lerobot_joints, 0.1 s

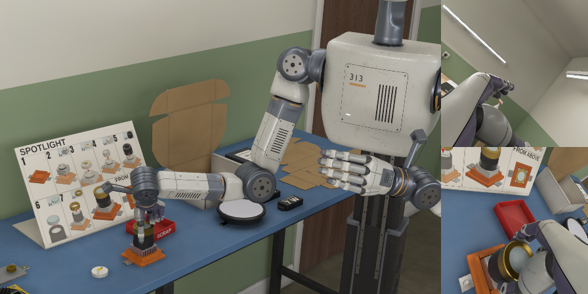R joints 15 9 39 83 -39 -113 105, 331 -550 77, 1 -1 -100, -91 -41 -1, 60, tips 15 10 124, 24 85 126, 6 84 125, -10 41 66, -22 39 60. L joints 30 27 -27 110 53 -13 65, 597 42 523, 22 -97 10, -89 -24 -39, 96, tips 15 12 123, 21 -106 124, 4 -106 125, -13 -107 122, -28 -104 102. Torso joints 894. Base. Camera 1896 445 1043, -84 -41 -35, -45 89 4
{"right_j1.pos": 15.4, "right_j2.pos": 8.7, "right_j3.pos": 38.8, "right_j4.pos": 82.8, "right_j5.pos": -39.0, "right_j6.pos": -113.0, "right_j7.pos": 105.4, "right_grip.pos": 62, "right_thumb_x.pos": 15.0, "right_thumb_y.pos": 10.0, "right_thumb_z.pos": 124.2, "right_index_x.pos": 23.5, "right_index_y.pos": 84.9, "right_index_z.pos": 125.6, "right_middle_x.pos": 5.9, "right_middle_y.pos": 84.3, "right_middle_z.pos": 125.2, "right_ring_x.pos": -10.0, "right_ring_y.pos": 40.6, "right_ring_z.pos": 66.4, "right_little_x.pos": -21.7, "right_little_y.pos": 39.0, "right_little_z.pos": 60.0, "left_j1.pos": 30.0, "left_j2.pos": 27.0, "left_j3.pos": -27.1, "left_j4.pos": 110.2, "left_j5.pos": 53.1, "left_j6.pos": -12.8, "left_j7.pos": 64.7, "left_grip.pos": 100, "left_thumb_x.pos": 15.0, "left_thumb_y.pos": 12.0, "left_thumb_z.pos": 123.1, "left_index_x.pos": 21.1, "left_index_y.pos": -105.7, "left_index_z.pos": 124.2, "left_middle_x.pos": 4.0, "left_middle_y.pos": -106.2, "left_middle_z.pos": 125.3, "left_ring_x.pos": -12.6, "left_ring_y.pos": -106.9, "left_ring_z.pos": 121.5, "left_little_x.pos": -28.1, "left_little_y.pos": -104.4, "left_little_z.pos": 102.2, "t1.pos": 893.7, "forward.pos": 0.0, "left.pos": 0.0, "turn_left.pos": 0.0}

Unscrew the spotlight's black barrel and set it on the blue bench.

{"right_j1.pos": 26.9, "right_j2.pos": 7.0, "right_j3.pos": 51.8, "right_j4.pos": 73.4, "right_j5.pos": -49.2, "right_j6.pos": -115.6, "right_j7.pos": 117.5, "right_grip.pos": 54, "right_thumb_x.pos": 15.0, "right_thumb_y.pos": 14.0, "right_thumb_z.pos": 124.2, "right_index_x.pos": 23.5, "right_index_y.pos": 80.9, "right_index_z.pos": 125.6, "right_middle_x.pos": 5.9, "right_middle_y.pos": 79.3, "right_middle_z.pos": 125.2, "right_ring_x.pos": -10.0, "right_ring_y.pos": 40.7, "right_ring_z.pos": 66.5, "right_little_x.pos": -21.5, "right_little_y.pos": 38.9, "right_little_z.pos": 60.0, "left_j1.pos": 30.0, "left_j2.pos": 27.3, "left_j3.pos": -27.3, "left_j4.pos": 110.2, "left_j5.pos": 53.4, "left_j6.pos": -12.5, "left_j7.pos": 64.7, "left_grip.pos": 100, "left_thumb_x.pos": 15.0, "left_thumb_y.pos": 11.9, "left_thumb_z.pos": 123.1, "left_index_x.pos": 21.1, "left_index_y.pos": -105.6, "left_index_z.pos": 124.2, "left_middle_x.pos": 4.0, "left_middle_y.pos": -106.2, "left_middle_z.pos": 125.3, "left_ring_x.pos": -12.6, "left_ring_y.pos": -106.9, "left_ring_z.pos": 121.5, "left_little_x.pos": -28.1, "left_little_y.pos": -104.4, "left_little_z.pos": 102.2, "t1.pos": 894.0, "forward.pos": -0.1, "left.pos": 0.0, "turn_left.pos": 0.0}
